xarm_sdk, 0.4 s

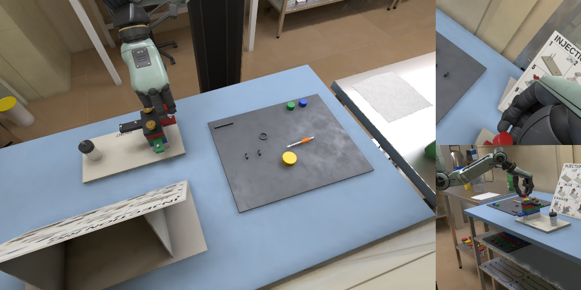R 568 10 151, 0 0 -100, 89 46 0, 18, tips 19 37 148, 31 74 149, 7 73 150, -13 51 68. Base. Camera 936 246 600, -51 -14 -85, -20 98 -4
arm.set_servo_cartesian([567.8, 10.4, 151.5, -179.9, -0.3, 117.5])
arm.set_gripper_position(130)
arm.move_thumb(19.4, 37.0, 148.2)
arm.move_index(31.0, 74.0, 149.4)
arm.move_middle(7.5, 73.4, 149.8)
arm.move_ring(-13.5, 51.3, 67.5)
base.move(0.0, 0.0, 0.0)

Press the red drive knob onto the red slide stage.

arm.set_servo_cartesian([567.9, 10.4, 128.1, -179.9, -0.3, 117.4])
arm.set_gripper_position(22)
arm.move_thumb(20.8, 45.5, 145.9)
arm.move_index(29.2, 68.9, 148.3)
arm.move_middle(7.5, 68.4, 147.8)
arm.move_ring(-13.4, 50.5, 68.0)
